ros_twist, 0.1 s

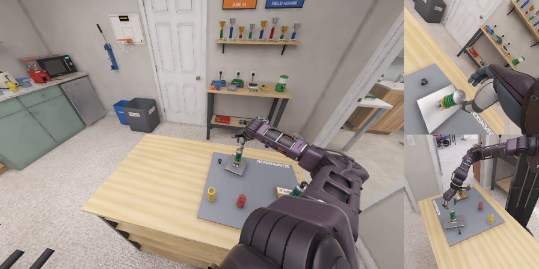R 371 -567 184, -2 -2 -100, 71 -70 0, 43, tips 12 12 104, 20 67 105, 5 67 105, -8 34 56, -18 32 50. Base. Head -42 38. Camera 114 -62 672, 58 -52 -62, -67 -74 0

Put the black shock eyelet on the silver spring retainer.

twist: {linear: {x: 0.001, y: 0.000, z: 0.013}, angular: {x: -0.03, y: 0.02, z: 0.00}}
gripper: {position: 0.043}
thumb: {thumb_x: 0.000, thumb_y: 0.000, thumb_z: 0.000}
index: {index_x: 0.000, index_y: 0.000, index_z: 0.000}
middle: {middle_x: 0.000, middle_y: 0.000, middle_z: 0.000}
ring: {ring_x: 0.000, ring_y: 0.000, ring_z: 0.000}
little: {little_x: 0.000, little_y: 0.000, little_z: 0.000}
cmd_vel: {linear: {x: 0.000, y: 0.000}, angular: {z: 0.00}}
head: {pan: 0.00, tilt: 0.00}
